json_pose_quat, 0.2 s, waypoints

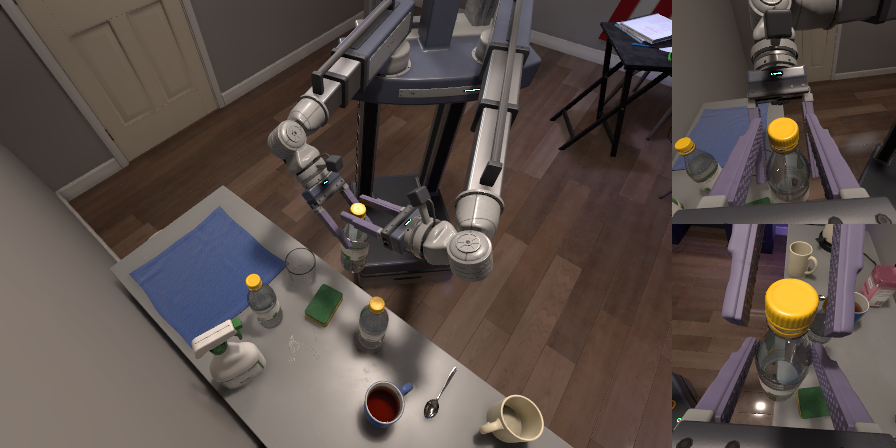R 622 -325 262, 54 54 -65, 71 -71 0, 59. L 617 -327 338, -70 -63 -33, -67 74 0, 46. Camera 1027 -389 868, -58 3 -81, 8 100 -2
{"right": {"position": [0.622, -0.325, 0.262], "rotation": [0.160, -0.839, -0.346, -0.389], "gripper": 0.059}, "left": {"position": [0.617, -0.327, 0.338], "rotation": [0.541, 0.292, -0.760, 0.208], "gripper": 0.046}}

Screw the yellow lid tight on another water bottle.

{"right": {"rotation": [0.161, -0.838, -0.346, -0.389], "gripper": 0.049}, "left": {"position": [0.618, -0.328, 0.338], "rotation": [0.539, 0.299, -0.758, 0.213]}}
